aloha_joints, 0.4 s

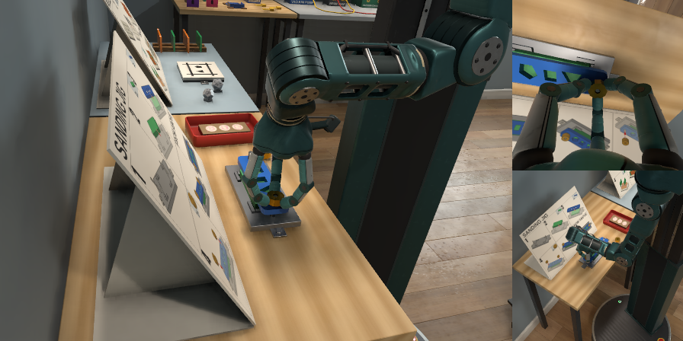R joints 70 4 88 -38 -107 -72, 119 -298 54, 1 0 -100, 100 -8 1, 22, tips 0 -20 151, 17 10 151, -16 9 151. Torso joints 835. Base. Camera 673 -388 432, -86 8 -51, 5 100 9
[1.227, 0.066, 1.542, -0.655, -1.864, -1.257, 0.15, 0.000, -0.020, 0.151, 0.017, 0.010, 0.151, -0.016, 0.009, 0.151, 0.835, 0.000, 0.000, 0.000]

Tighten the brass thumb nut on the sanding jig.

[1.213, 0.032, 1.583, -0.680, -1.770, -1.401, 0.19, 0.000, -0.024, 0.150, 0.020, 0.012, 0.151, -0.019, 0.010, 0.150, 0.835, 0.000, 0.000, 0.000]
